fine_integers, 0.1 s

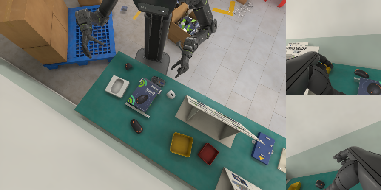R 511 -227 1133, 36 86 -36, 92 -38 3, 81, tips 13 -10 103, 18 89 104, 3 90 105, -11 90 102, -24 88 86. L 457 231 999, 56 -49 -67, -82 -45 -36, 44, tips 13 -1 105, 13 -78 106, 5 -36 63, -8 -34 56, -18 -33 51. Base. Camera 889 151 1776, -29 -9 -95, -27 96 -1
51059,-22721,113323,-18045,-12335,-12567,8060,1253,-1034,10329,1775,8898,10428,330,8962,10528,-1055,8989,10218,-2365,8784,8576,45703,23139,99884,22929,-16016,12373,4397,1289,-59,10480,1259,-7815,10551,520,-3616,6256,-828,-3371,5577,-1797,-3280,5051,0,0,0

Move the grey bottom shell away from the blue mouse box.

51070,-22703,113326,-18042,-12339,-12582,8060,1252,-1034,10329,1776,8898,10428,330,8961,10529,-1056,8989,10218,-2366,8784,8576,45011,21367,97274,22126,-18030,9952,4615,1289,83,10429,1260,-7996,10564,577,-3618,6226,-829,-3377,5617,-1702,-3284,4983,-1,1,0
